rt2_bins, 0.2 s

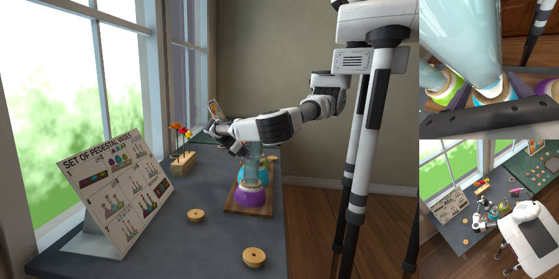R 499 43 905, -70 -38 -61, -48 88 0, 80. Base. Camera 232 1028 1255, 42 -87 -26, -90 -44 0

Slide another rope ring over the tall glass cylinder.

0 128 128 128 127 128 128 30 128 128 128
